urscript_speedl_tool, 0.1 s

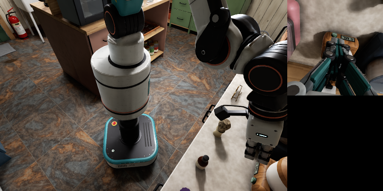R 294 387 147, 29 93 -21, 58 0 81, 0. Camera 539, 1 74 67, 100 -1 0

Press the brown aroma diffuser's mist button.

speedl(in_tool([0.059, 0.001, 0.189, 0.00, 0.16, 0.00]), a=5)
rq_move(255)
